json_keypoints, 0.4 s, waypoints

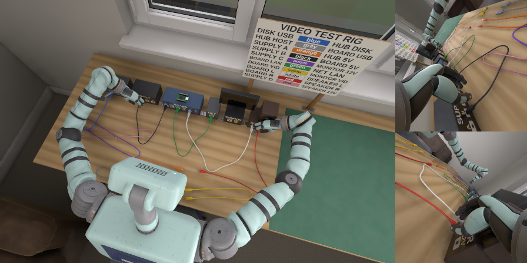R 636 -316 804, -3 34 -94, -10 94 34, 20, tips 13 23 104, 20 56 105, 5 56 105. L 596 278 850, 6 0 -100, 2 100 0, 20, tips 13 -23 105, 20 -56 105, 5 -56 106. Base. Camera 169 -156 1792, 36 11 -93, 27 -96 -1
{"right": {"points": [639.0, -356.1, 917.1, 637.5, -334.6, 797.4, 633.5, -296.7, 811.0], "thumb": [13.0, 23.1, 104.0], "index": [20.5, 56.3, 105.1], "middle": [5.1, 56.1, 104.8]}, "left": {"points": [589.1, 278.6, 969.6, 596.4, 298.5, 849.8, 595.6, 258.0, 849.9], "thumb": [12.8, -22.9, 104.6], "index": [20.1, -56.0, 105.1], "middle": [5.2, -56.0, 105.6]}, "base": [0.0, 0.0, 0.000]}

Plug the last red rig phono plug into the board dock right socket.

{"right": {"points": [589.3, -296.8, 968.0, 597.8, -316.9, 848.3, 596.5, -276.4, 848.3], "thumb": [12.8, 23.0, 104.1], "index": [20.5, 55.2, 105.1], "middle": [5.0, 56.2, 104.7]}, "left": {"points": [588.9, 278.9, 969.7, 596.2, 298.8, 849.9, 595.4, 258.0, 850.0], "thumb": [12.7, -22.7, 104.6], "index": [20.7, -56.5, 105.2], "middle": [5.2, -56.4, 105.4]}, "base": [0.0, 0.1, 0.000]}
